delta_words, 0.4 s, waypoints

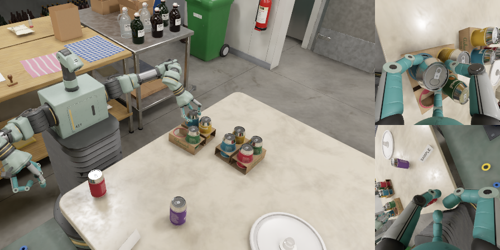R -471 858 705, 61 77 -16, -75 63 20, 10, tips 0 1 147, 17 10 108, -16 10 108. L 90 976 1304, 57 81 -15, 78 -59 -20, 56, tips 0 25 144, 36 -19 146, -37 -20 146. Base. Camera 2012, 3 63 78, 100 -5 0

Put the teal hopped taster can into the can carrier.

R left 1 tipaway 0t500501500i500500500m500500500 L left 1 down 7 tipaway 0 close 14t500481492i455519475m546521475 B500501499
